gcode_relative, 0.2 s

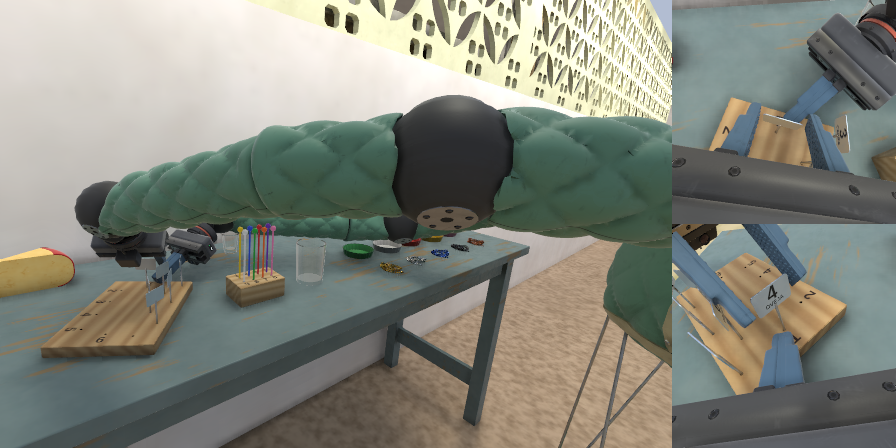R 1118 -82 855, 32 81 -50, 93 -37 0, 0. L 1128 -53 901, 22 -70 -68, -95 -30 0, 50. Camera 703 580 1175, 6 -97 -25, -99 -8 7

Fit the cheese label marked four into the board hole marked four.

T1 G91 G1 X0.2 Y-0.6 Z-0.2 A0.0 B0.0 C0.0 S0.8
T2 G91 G1 X1.7 Y0.8 Z-0.2
